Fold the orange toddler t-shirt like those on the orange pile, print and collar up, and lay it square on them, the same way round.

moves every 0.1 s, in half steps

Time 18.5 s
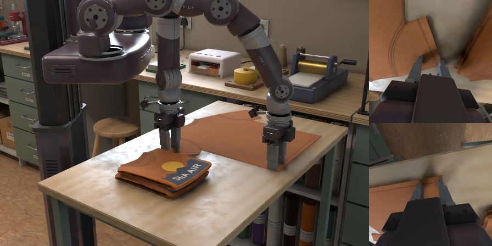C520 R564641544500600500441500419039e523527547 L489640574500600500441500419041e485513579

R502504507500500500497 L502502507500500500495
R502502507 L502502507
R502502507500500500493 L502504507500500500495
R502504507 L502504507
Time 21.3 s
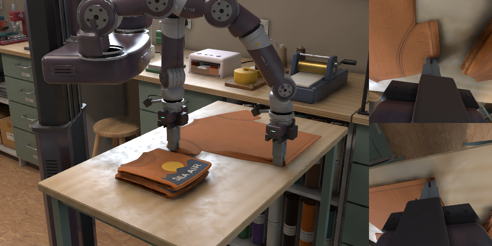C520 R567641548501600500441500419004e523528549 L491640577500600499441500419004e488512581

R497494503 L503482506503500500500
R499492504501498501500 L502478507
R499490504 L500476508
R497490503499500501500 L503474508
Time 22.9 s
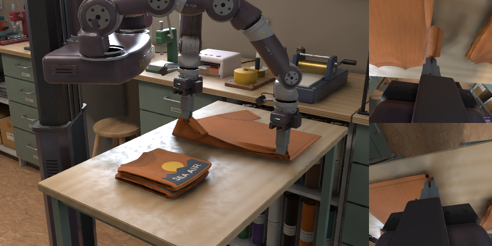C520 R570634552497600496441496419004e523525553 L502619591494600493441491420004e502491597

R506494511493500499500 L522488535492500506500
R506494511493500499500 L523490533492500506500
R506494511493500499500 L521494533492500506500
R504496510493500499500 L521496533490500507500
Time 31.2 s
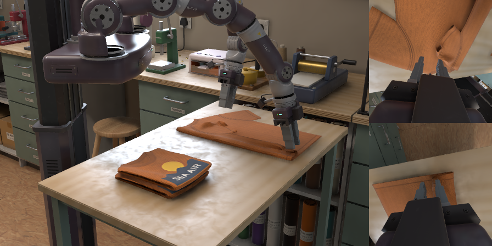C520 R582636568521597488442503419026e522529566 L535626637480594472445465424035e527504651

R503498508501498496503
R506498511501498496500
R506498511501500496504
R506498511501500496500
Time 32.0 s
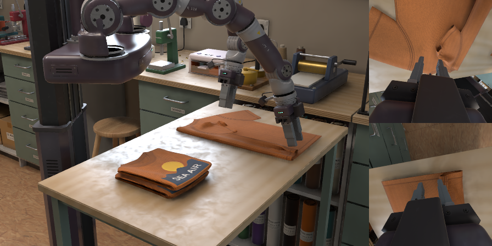C520 R585634573526596490443507418036e521529568 L535626637480594472445465424035e527504651

R500470503500500500500
R496470502500500503500
R493472499500500503503
R490474499500500503500
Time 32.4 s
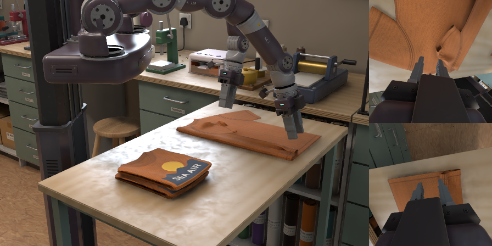C520 R585628574526596490443506418039e521524569 L535626637480594472445465424035e527504651

R489476497502500504500
R489478497502500504500
R487484496502502504500
R491490497
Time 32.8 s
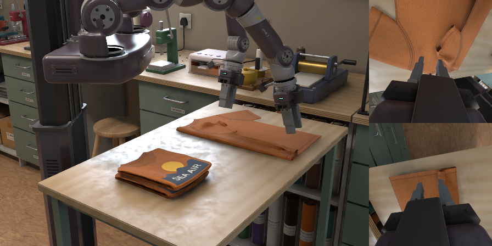C520 R583624573523597490442506419039e521519568 L535626637480594472445465424035e527504651

hold
R497498497
hold
hold
L501498499500500497500
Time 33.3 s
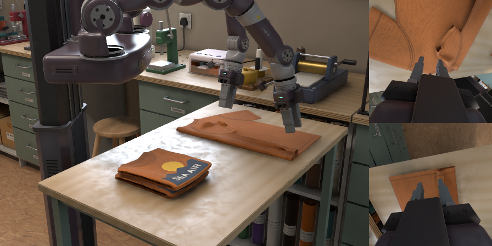C520 R583624573522597490442505419039e521519568 L535626637480594472445465424035e527504651

L511498497498500493500
L524500498498500487500
L538500498498498482500
L551498502499496477500
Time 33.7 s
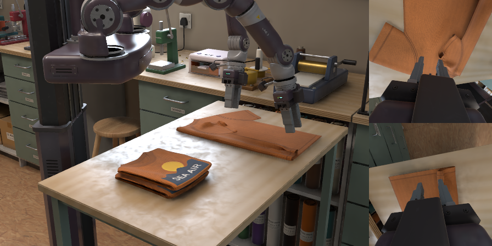C520 R583624573522597490442505419039e521519568 L542626637491595471442471424035e527504651

L561496508501496473500
L568496515505498469500
L573494528510496466500
L572490541515494467500
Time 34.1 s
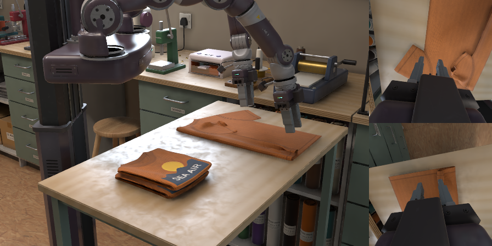C520 R583624573522597490442505419039e521519568 L557625642513596476440489421035e527504653

L565490554521494473500
L554490565526494478500
L539488570529494484500
L520488572530494492500
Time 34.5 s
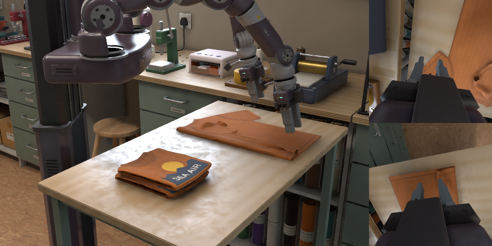C520 R583624573522597490442505419039e521519568 L568624657527596496443512419035e526503655

L503490566528492499500
L489492558524492506500
L474494545519494515500e499498504
L464496529510498521500
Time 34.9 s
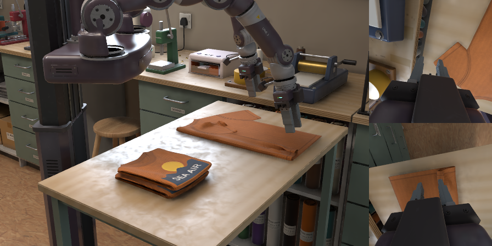C520 R583624573522597490442505419039e521519568 L565622669521597512445521419035e526502656

L456500514502498524500
L460498501496500521500
L466498490493502519500
L471496484491502516500
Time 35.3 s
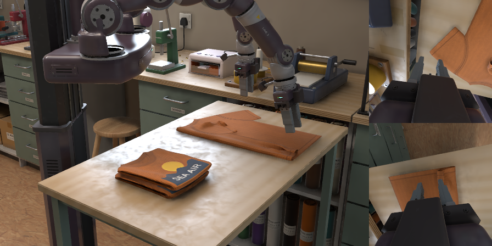C520 R583624573522597490442505419039e521519568 L558622668506599508442510419035e525502657

L477496481488502513500
L484496482489502509500
L490496485490502504500
L494498489494500503500
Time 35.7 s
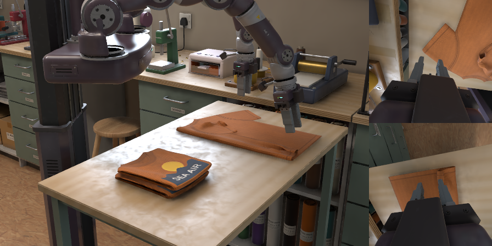C520 R583624573522597490442505419039e521519568 L555622665500600500441500419035e525501658

hold
hold
hold
L496496499
B501501500
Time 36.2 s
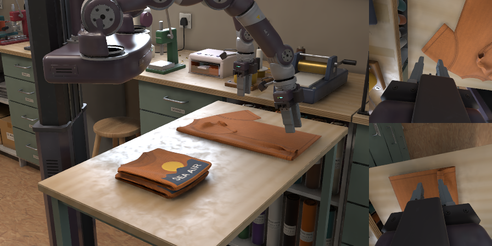C520 R583624573522597490442505419039e521519568 L555622665500600500441500419035e525501658

L494498494 B501502500
L493500493 B502503500
L491498492 B503504500
L491498489 B504505500
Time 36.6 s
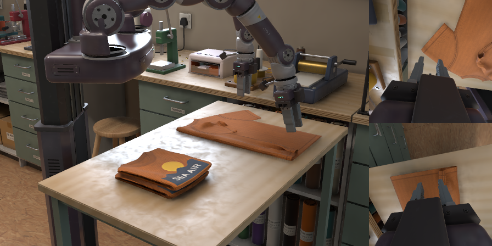C520 R584624574522597490442505419039e521519569 L555622665500600500441500419035e526501658

L490498488 B504506500
L486498486 B505508500
L484498485 B506509500
L484498482 B506509500
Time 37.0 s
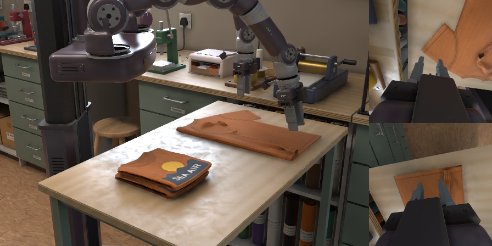C520 R586624578522597490442505419039e524519572 L555622665500600500441500419035e528500660

L483498481 B506509500
L481498479 B507510500
L480498478 B508511500
L481498476 B508512500
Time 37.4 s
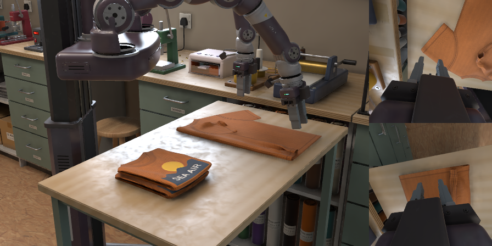C520 R590624582522597490442505419039e527519576 L555622665500600501441500419035e531498661

L478498477 B509513500
L478498477 B509513500
L477498475 B509513500
L475498474 B509514500
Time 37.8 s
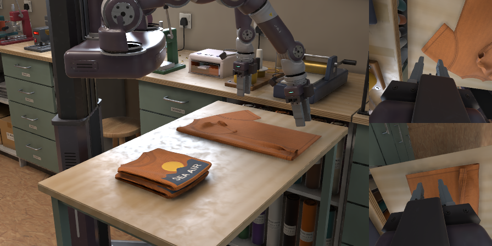C520 R594624587522597490442505419039e531519581 L555622665500600500441500419035e535497662

L475498474 B510514500
L478498474 B510514500
L478498474 B509514501
L475498474 B509513501
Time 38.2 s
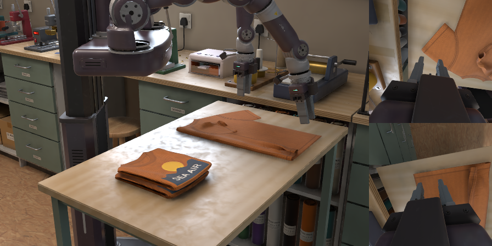C520 R599624594522597490442505419039e536519587 L555622665500600500442500419035e539496664

L474498472 B510513500
L475498474 B510514500
L480500475 B509513500
L478500477 B508512500
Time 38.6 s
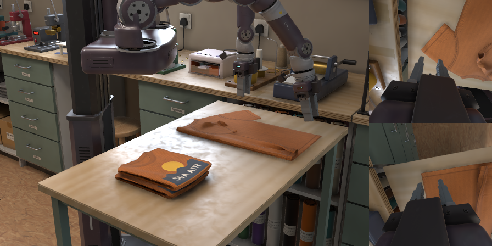C520 R604624599522597490442505419039e541519593 L555622665500600500441500419035e543495664

L475498477 B508512500
L477498478 B508512500
L481500479 B508511500
L483500481 B507511500
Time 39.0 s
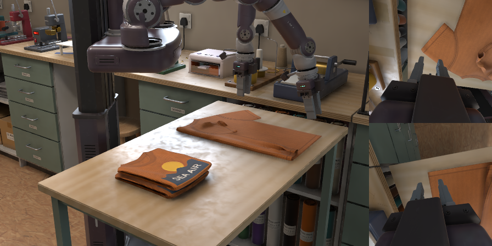C520 R607624604522597490442505419039e545519598 L555622665500600500441500419035e546495665

L481498482 B506510500
L481498485 B506509500
L483498486 B506507500
L487500488 B505506500
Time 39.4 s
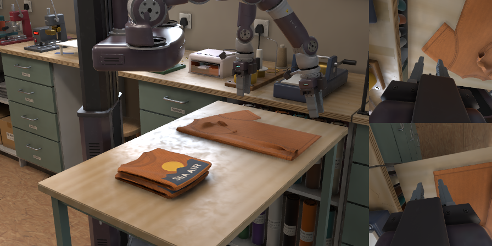C520 R610624607522597490442505419039e547519602 L555622665500600500442500419035e548495665

L488500486 B504506500
L491498489 B503505500
L493498493 B502504500
L494498494 B502503500
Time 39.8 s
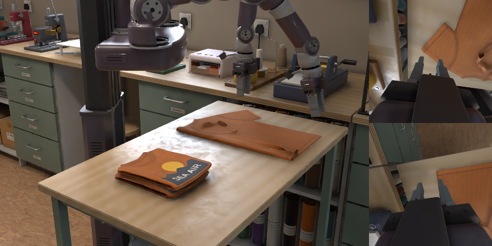C520 R611624609522597490442505419039e549519604 L555622665500600501442500419035e549495665

hold
L497498497
hold
hold
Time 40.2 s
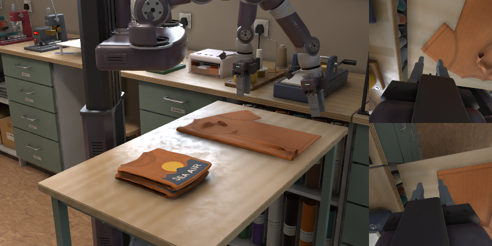C520 R612624609522597490442505419039e549519604 L555622665500600501441500419035e549495665

hold
hold
R494504494502500504500 L499506499500500500505
R490510488503500508500 L500512497
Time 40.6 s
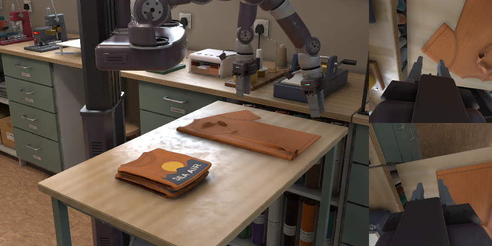C520 R611625608520598491442505419039e550520604 L555623665500600501441500419040e550495665

R487514482505500513500 L500518497
R487514482506500514500 L501520499
R484518482506500514500 L501522499
R484518485506500514500 L499524499499500499500
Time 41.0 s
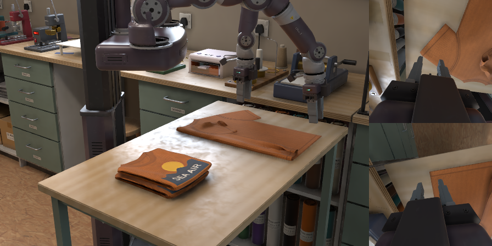C520 R608629604510599495441502419039e551524600 L555628664500600500441500419040e552500664

R486520486505500513500 L499524499
R487522488504500510500 L499524499
R490520490504500507500 L500522500
R493518493504500504500 L500520500
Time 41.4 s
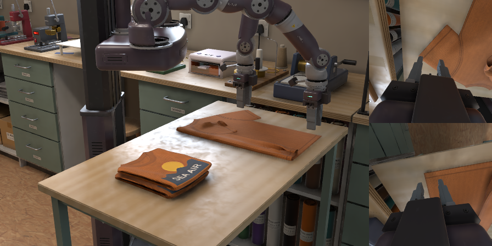C520 R606633602503600498441500419039e552529597 L556633664500600500441500419040e554505664

R493518496504500504500 L499516499
R494516497 L497514500
R496512499501500501500 L497512500
R496510499 L497510500
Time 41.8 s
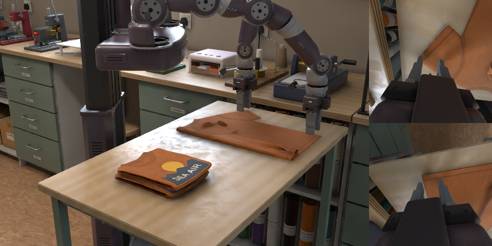C520 R606637601500600500441500419039e552534596 L555637664500600500441500419040e555509663

hold
R499500501500500500500
hold
R497498500
hold
R497500500 L500500500
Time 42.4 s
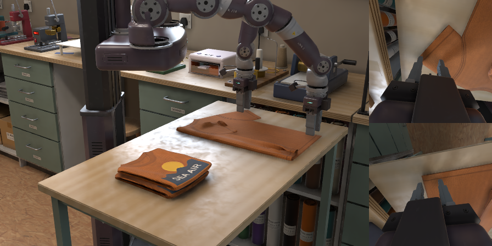C520 R606638601500600500441500419039e552535596 L555637664500600500441500419040e555510663

R497504500 L500502500
R497506500 L497504500
R499504499 L497504500
R499502499 L497502500
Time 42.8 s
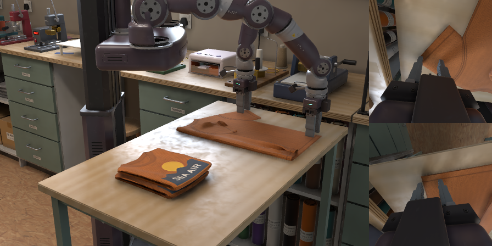C520 R606639601500600500441500419039e552536596 L556638664500600500441500419040e555511663

R497504500 L497502500
R497504500 L497502500
R497504500 L499504501
R497504500
